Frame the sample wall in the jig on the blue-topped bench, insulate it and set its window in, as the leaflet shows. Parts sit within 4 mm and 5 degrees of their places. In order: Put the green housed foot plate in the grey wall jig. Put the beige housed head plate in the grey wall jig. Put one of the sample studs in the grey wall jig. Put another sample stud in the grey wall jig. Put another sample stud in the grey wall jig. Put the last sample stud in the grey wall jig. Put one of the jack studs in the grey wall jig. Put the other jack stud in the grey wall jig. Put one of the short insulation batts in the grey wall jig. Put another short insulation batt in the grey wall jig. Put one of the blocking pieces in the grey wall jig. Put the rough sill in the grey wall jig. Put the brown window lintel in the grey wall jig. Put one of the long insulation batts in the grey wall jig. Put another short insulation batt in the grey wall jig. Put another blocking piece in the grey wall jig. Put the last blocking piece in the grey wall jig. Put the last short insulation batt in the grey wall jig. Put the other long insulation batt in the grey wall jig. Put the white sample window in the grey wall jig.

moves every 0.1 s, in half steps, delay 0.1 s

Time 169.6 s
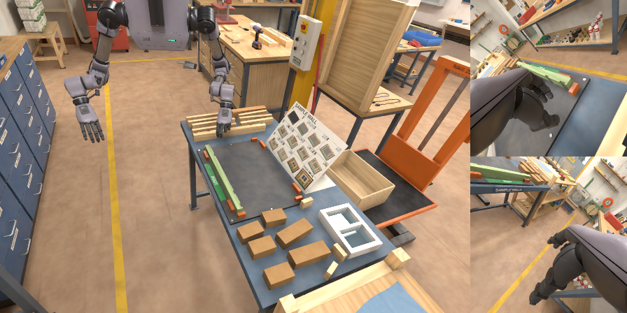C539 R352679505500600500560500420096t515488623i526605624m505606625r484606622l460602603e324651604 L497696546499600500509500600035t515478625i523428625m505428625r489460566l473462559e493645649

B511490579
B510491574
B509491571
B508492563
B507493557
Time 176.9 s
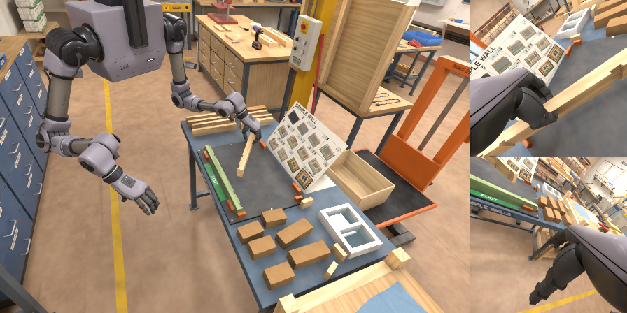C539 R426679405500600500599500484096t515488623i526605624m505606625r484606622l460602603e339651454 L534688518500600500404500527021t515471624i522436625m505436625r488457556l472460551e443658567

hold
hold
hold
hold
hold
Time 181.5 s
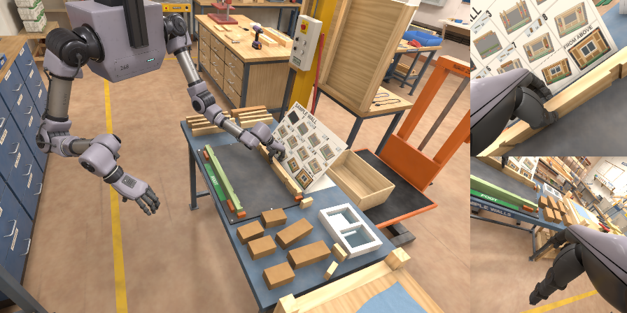C539 R426679405500600500599500484096t515488623i526605624m505606625r484606622l460602603e339651453 L567708503501600499406501465021t516472624i522436625m505436625r488457556l472460551e473646535

hold
L503500501
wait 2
L502504499t501490498i500505499m500505499
Lt500499500i500499500m500500501
L500504500t501500500m500499500
Lt501500500
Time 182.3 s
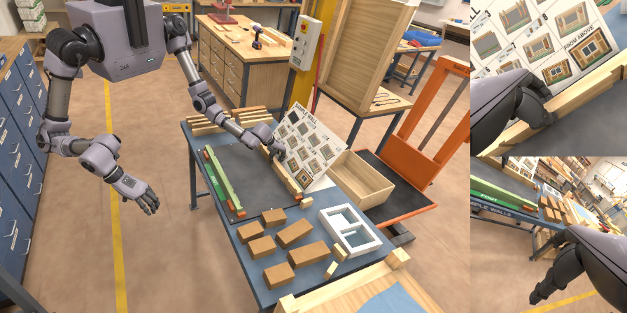C539 R426679405500600500599500484096t515488623i526605624m505606625r484606622l460602603e339651453 L568708503501600499406501465022t515473625i522436625m505436625r488457556l472460551e474646535

Li500499500m500499499
L500500500t500500499i500498500m500498500
L500490500t500504499i500495500m500494500
L500476500t499505499i501494500m500494500r500502505l500501504
L500452500501500502500t499504500r500503506
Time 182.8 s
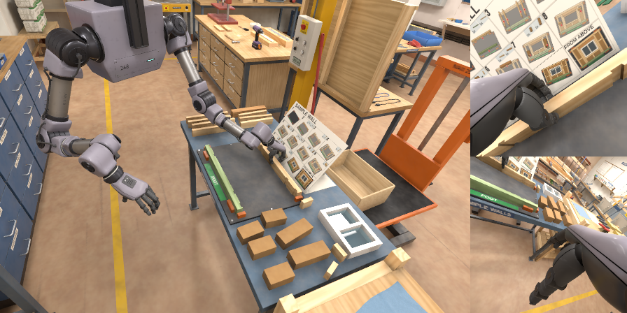C539 R426679405500600500599500484096t515488623i526605624m505606625r484606622l460602603e339651453 L568708503501600499406501465028t516475624i522433625m505433625r488457556l472460551e474646535

L500438500t499501500r500502508l500501504
L502454499l500501504
L500482500501500502500r500500504l500501504
Ll500501503
hold
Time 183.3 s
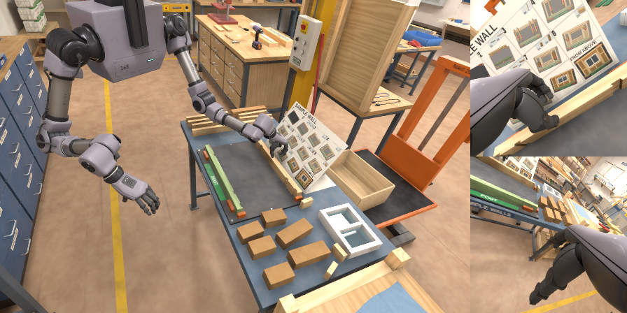C539 R426679405500600500599500484096t515488623i526605624m505606625r484606622l460602603e339651453 L568697503500600500406500465035t515479624i523428625m505428625r489460564l473462557e473646535

hold
Rr500499500
Rr502480501l502492504
Rr504448487l508464505
Rr505438457l512440485
Rr503459447l510447457
Rr500487461l505474455
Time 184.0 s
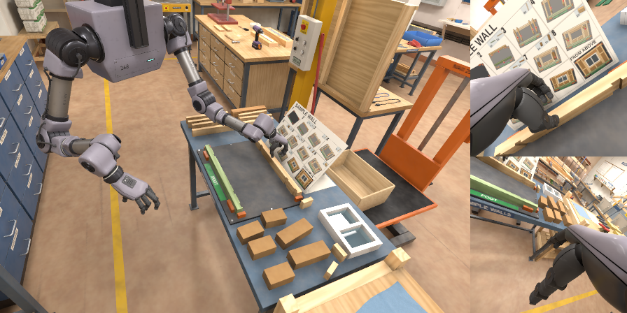C539 R426679405500600500599500484096t515488623i526605624m505606625r487567616l466577610e339651453 L568697503500600500406500465035t515478624i523428625m505428625r489460566l473462559e474646535

Rr500499484
Rr500500495l500501491
R500502500t500501501i500499501m500498500l500501496 L498498501500502500500
R500516500t500505501i500495501m500495500 L490492502500510500500
R500536500t500508501i499492501m500492500 L481488507500518500500
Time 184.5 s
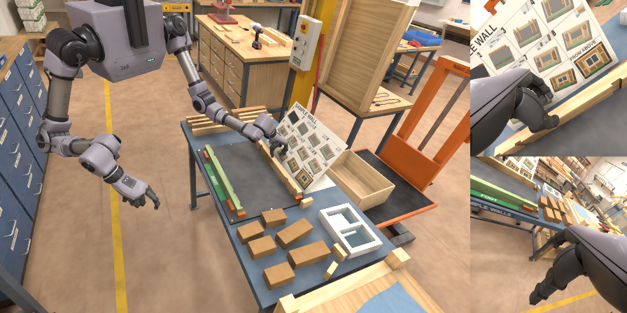C539 R426679405500600500599500484096t515488623i526605625m505606625r489540566l473537561e339651453 L568697503500600500406500465035t515478624i523428625m505428625r489460566l473462559e473646535

R499556503t500510501i499491500m500490500 L469482510500526500500
R499564503t500510501i500495499m500489500 L461476511500534500500
R500560500t500510500i500497498m500489500 L457474511500538500500
R500546500498500501500t500511500i500496499m500489500 L458476513500538500500
R500524500t500511500i499493500m500489500 L459478512501538502500
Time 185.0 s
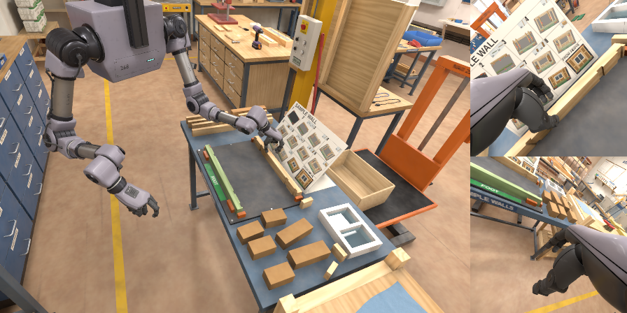C539 R426693405500600501599500484074t515502625i525592626m505591625r489540566l473538560e341653459 L560691506500600500400501491035t515478624i523428625m505428625r489460566l473462559e464652544

Rt500511500i499490500m500489500 L458480513501538502500
Rt500510500i499489500m500489500 L459484512498538501500
Rt500509500i499490500m500489500 L459488510498538501500
Rt500509500i499490500m500490500 L458488513500538500500
Rt500509500i499490500m500495500 L458488513501538502500
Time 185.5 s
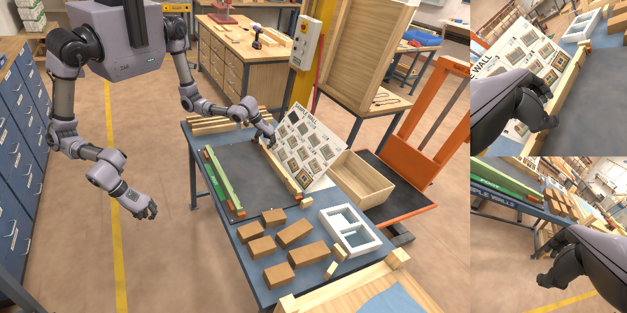C539 R426696405500600500599500484043t515518625i523578626m505573625r489540566l473538560e342654460 L548687509500600500403500526035t515478624i523428625m505428625r489460566l473462559e456656555

Rt500503500i499494500m500496500 L458490513499538503500
Rt500504500i499494500 L459490512499536503500
Rt500504499i500497499m500497499r500500499 L459490512500536500500
Rt500501500m500499500r500500499 L459490512500538500500
Rt500501500r500501500 L458490513499538503500
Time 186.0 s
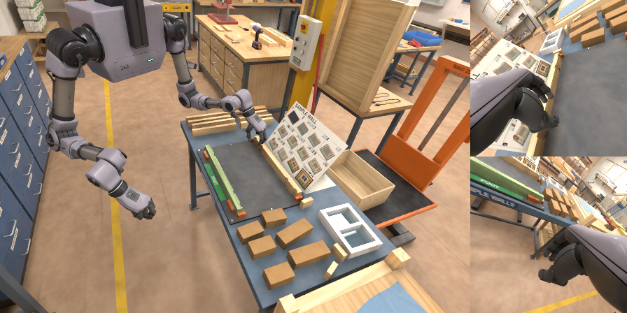C539 R426696405500600500599500484025t515527625i522567626m505566625r489540566l473538560e342654460 L537683512501600501418500557035t515478624i523428625m505428625r489460566l473462559e452657568

Rm500501500r500500501 L458488513499538503500
L459488512499538503500
L459490512499538503500
L459490512500536500500
L458490513500536500500
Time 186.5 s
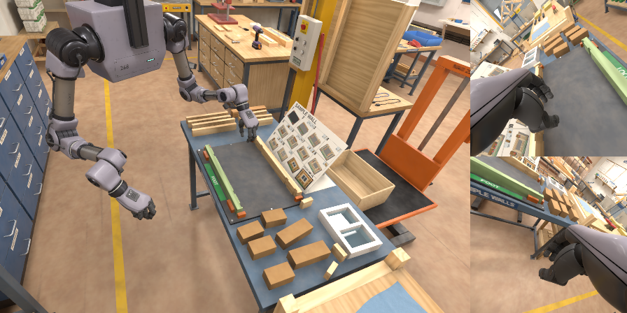C539 R426696405500600500599500484024t515528625i522567625m505566625r489540566l473538560e342654460 L527681515500600500440500580035t515478624i523428625m505428625r489460566l473462559e451655583

L465492510499530503500
L477494507499524503500
L489498505
L496498502501504502500
L500500500
